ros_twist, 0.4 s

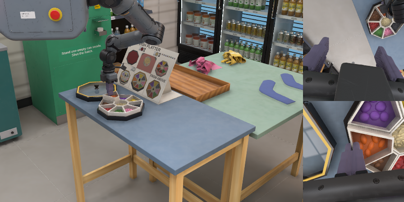R 391 -215 915, 0 0 -100, -84 -54 0, 2. L 314 -63 1288, 0 0 -100, 0 -100 0, 94. Base. Camera -1350 -278 1674, 90 -9 -42, -10 -100 0

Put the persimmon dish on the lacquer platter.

right_twist: {linear: {x: 0.000, y: 0.000, z: -0.042}, angular: {x: 0.00, y: -0.01, z: 0.00}}
right_gripper: {position: 0.000}
left_twist: {linear: {x: 0.000, y: 0.000, z: 0.000}, angular: {x: 0.00, y: 0.00, z: 0.00}}
left_gripper: {position: 0.094}
cmd_vel: {linear: {x: 0.000, y: 0.000}, angular: {z: 0.000}}
